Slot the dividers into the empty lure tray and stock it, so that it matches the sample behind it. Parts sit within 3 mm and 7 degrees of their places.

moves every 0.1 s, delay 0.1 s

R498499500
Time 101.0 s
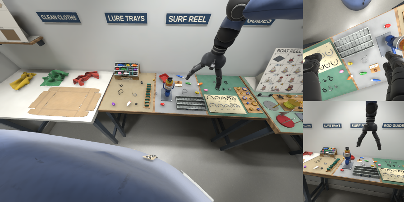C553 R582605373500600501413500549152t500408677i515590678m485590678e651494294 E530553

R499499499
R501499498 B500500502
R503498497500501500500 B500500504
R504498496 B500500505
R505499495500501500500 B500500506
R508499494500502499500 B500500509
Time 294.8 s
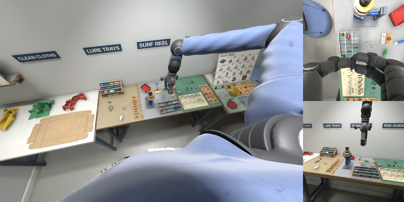C556 R544668393497600501485499599006t500483659i515512661m485513661e643548364 E485556

R542543495500498499500e527517477
R525554497500498499500e511524490
R511560498500498499500e497527501
R502563499501497499500e490532506
R499558499e489529506
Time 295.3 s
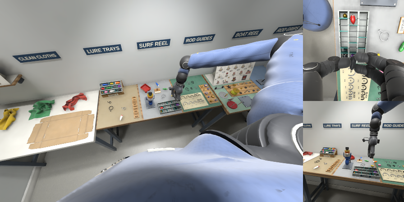C556 R557698392499600500481500598006t500483659i515512661m485513661e646560360 E485556

R499551497501498500500e491531503
R499541498e494529500
R498532498501499500500e494522501
R498522499e496513501
R498514499
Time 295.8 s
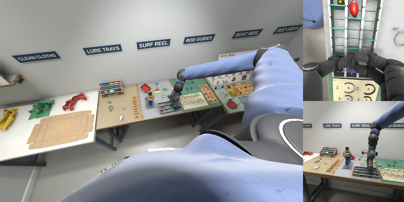C556 R558720392500600500479499598006t500483659i515512661m485513661e641572362 E485556

R498506499
R499501499
hold
hold
hold
R498499497500493500500
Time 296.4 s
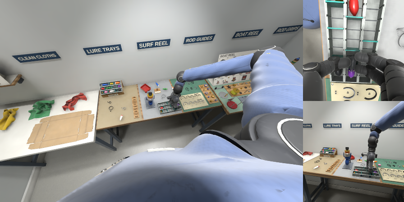C556 R557722392499600501479499598006t500483659i515512661m485513661e641573362 E485556

R497499495499487499500
R497499496499491499500
hold
R500502499
R500504499
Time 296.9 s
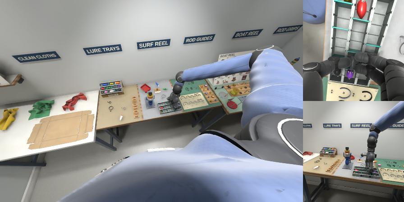C556 R557722391500600500467500594006t500483659i515512661m485513661e640574363 E485556

R500503499
R499501499
hold
hold
hold
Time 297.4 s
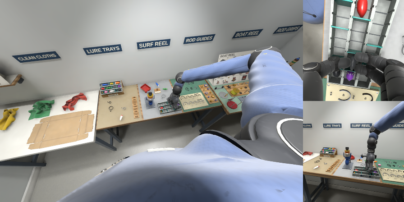C556 R557724391500600500467500594006t500483659i515512661m485513661e639575363 E485556

R500499499t500504498i500496498m500497498
Rt500501500i500499500m500499500
R499499498t500498500i500502500m500502500
Rt500497500i500503500m500503500
Rt500495500i500505500m500505500
R500497500t500492500i500511500m500509500
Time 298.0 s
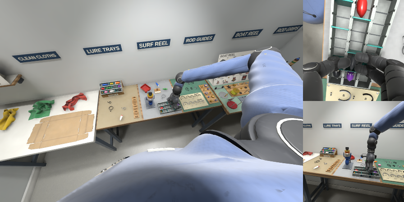C556 R557724391500600500467500594010t500481659i515513661m485515661e639575363 E485556

R500488501t500488499i500516499m500514499
R502478504t500491499e505487499
R509477515t500495499
R517481529i500503500m500503500
R523488540
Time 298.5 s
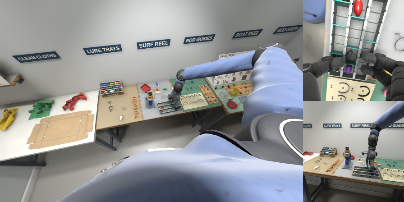C556 R560717396500600500467500594037t500469658i515529660m485529660e642569362 E485556

R526493547
R528496549e496495504
R528498548e493497506
R525499545501501500500e491500507
R522500541e490502507
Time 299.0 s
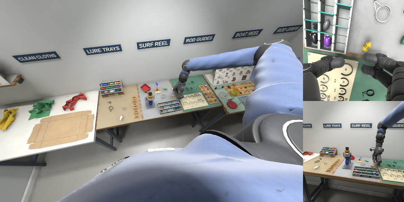C556 R575715422500600499467501594037t500469658i515529660m485529660e640567364 E485556

R519502534e489504508
R516505527
R510508518
R505509510
R502507503
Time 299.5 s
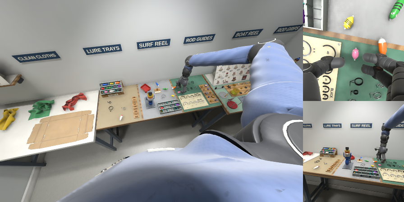C556 R583718437500600499468500595037t500469658i515529660m485529660e636569367 E485556

R501503500
hold
hold
R496508497500502500500t500506500i500496500m500496500
R493517496500503500500t500507500i500495500m500495500
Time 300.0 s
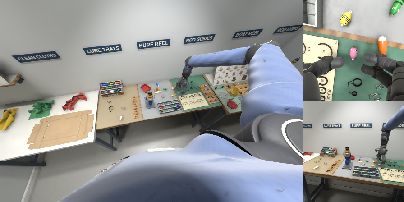C556 R584720438500600500468500595037t500469658i515529660m485529660e635571367 E485556

R493518497500503500500m500495500
R496513499i500495500m500495500
R498508498i500495500m500495500
R499503498t500501500m500495500
Rt500502500i500495500m500495500
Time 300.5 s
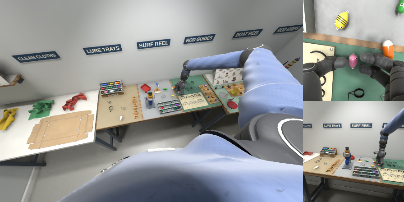C556 R581729437500600499471501596023t500476658i515522660m485521660e632575368 E485556

Rt500503500i500495500m500495500
Rt500504500m500495500
Rt500504500i500495500m500495500
Rt500504500i500495500m500495500
Rt500499500m500500499
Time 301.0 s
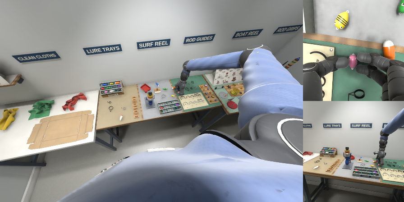C556 R581729437500600500471500596013t500480659i515516660m485516661e632575368 E485556

Rt500501499i500499500m500498499
Rt500504497i500498498m500496498
R500497499t500507496i500497497m500495497
R500495499i500496497e497498502
R499493499t500507497i500495497m500493497
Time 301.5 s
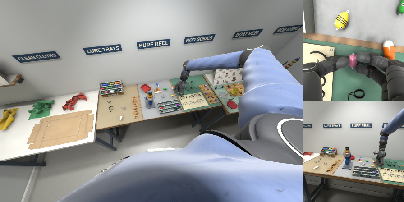C556 R582728437500600500471500596013t500480659i515515660m485515660e632575368 E485556

R499491499
R500485499
R498479498t500508496i500494497
R493476491
R486476481500501499500
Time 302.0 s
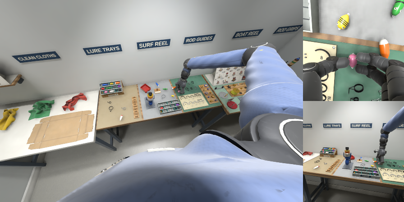C556 R581722437500600500472500596013t500480659i515515660m485515661e635571367 E485556

R477479469e508490496
R470486459500501500500e506494497
R465493454
R464496452499502500500
R464499451499502500500
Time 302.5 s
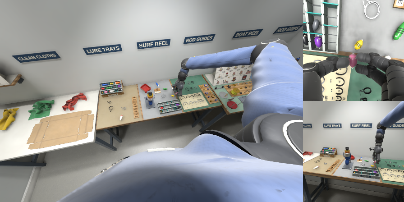C556 R566714417500600501473499596013t500480659i515515660m485515661e639568365 E485556

R464500451e494507503
R463499451500501500500e492505505
R464498453500502500500e490507506
R466500454499502500500e488509507
R469501458
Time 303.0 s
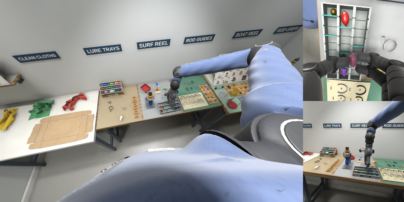C556 R547714391500600501477499597013t500480659i515515660m485515661e634572368 E485556

R474504464499501500500
R479507471
R485509481
R492511489500500501500
R497508494
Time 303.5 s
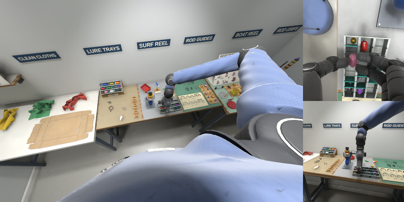C556 R536719377500600500478500598013t500480659i515515660m485515661e628579370 E485556

R498504497
hold
hold
hold
R500502498500501500500
R501506498
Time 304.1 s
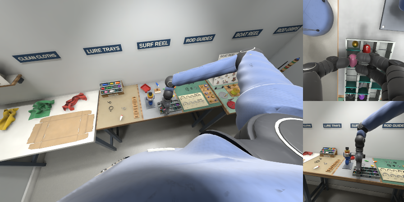C556 R536721376500600500478500598013t500480659i515515660m485515661e628580370 E485556

R501508499e497502501
R500506500e496500502
R499503500e498502500
Re501503498
R499499498500500500500
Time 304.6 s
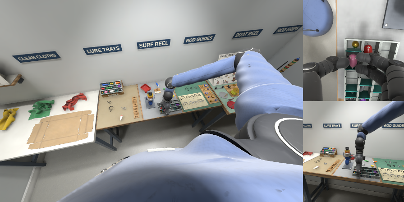C556 R536725376500600500479500598013t500480659i515515660m485515661e627581370 E485556

hold
R499499499
hold
Rt500506497i500496498m500494497
Rt500502499i500499499m500498499
R500499499t500499500i500501500m500501500
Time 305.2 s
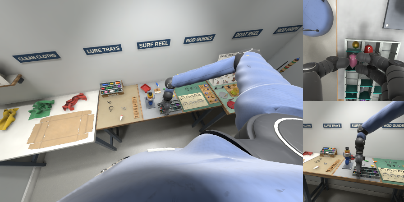C556 R536725376500600500479500598013t500480659i515515660m485515661e627581370 E485556

Rt500498500i500502500m500502500
Rt500496500i500504500m500504500
R499499499t500492500i500509500m500510500
R499497499t500491500i500512500m500513500
R500488500
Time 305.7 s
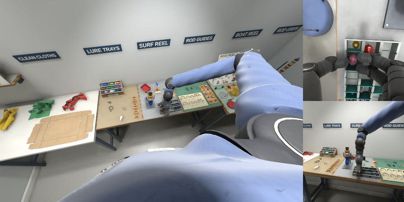C556 R536725376500600500479500598024t500474659i515521660m485521660e627581370 E485556

R502478504500501500500
R510476516500506499500
R518480528500513499500
R526486539500517500500e516487492
R529492546500519500500e516489492
